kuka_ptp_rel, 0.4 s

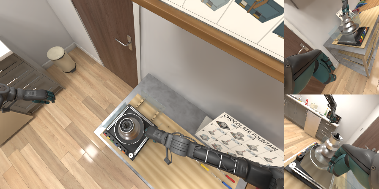R joints 6 51 -65 128 15 -41 22, 250 -43 240, -2 13 -99, 58 81 10, 0, tips 16 39 124, 21 54 125, 4 52 124, -12 49 121. L joints 29 60 -33 47 108 -78 -104, 457 581 261, -1 0 -100, -35 94 1, 14, tips 15 -32 124, 21 -61 125, 4 -61 125, -13 -61 122. Torso joints 646. Base. Head 0 68. Camera 217 0 984, 37 0 -93, 0 -100 0

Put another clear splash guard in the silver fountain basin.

R: PTP_REL {A1 0.84, A2 -2.78, A3 -2.52, A4 -2.06, A5 0.41, A6 0.54, A7 -3.29}
L: PTP_REL {A1 -0.06, A2 0.03, A3 0.01, A4 0.04, A5 0.03, A6 0.02, A7 0.00}
L: GRIP(14.1)
